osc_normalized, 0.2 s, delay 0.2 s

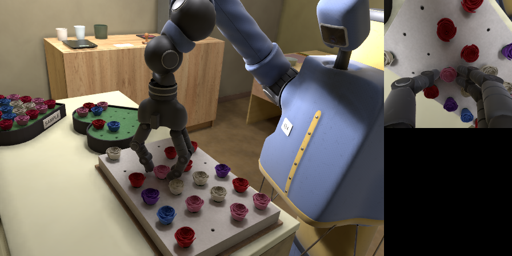R 621 138 849, -1 1 -100, -84 54 2, 37, tips 0 -30 177, 15 29 178, -15 29 178. Base. Camera 750 730 1256, -28 -85 -44, -96 28 8

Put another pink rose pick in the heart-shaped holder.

[0.000, 0.000, 0.000, 0.000, 0.000, 0.000, 0.80, 0.000, 0.013, 0.000, 0.000, 0.000, 0.000, 0.000, -0.006, 0.000, 0.000, 0.000, 0.000]
